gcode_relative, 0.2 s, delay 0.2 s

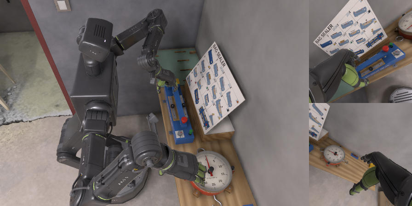R 343 -478 428, 0 0 -100, 100 0 0, 96, tips 15 -12 123, 21 106 124, 4 106 125, -13 107 122, -28 104 102. L 357 20 239, 0 0 -100, -100 -9 0, 43, tips 15 -6 124, 15 -86 126, 6 -43 74, -10 -40 66, -21 -39 60. Base. Camera 233 -730 1095, 5 62 -79, 100 -5 3

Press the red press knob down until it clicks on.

M2
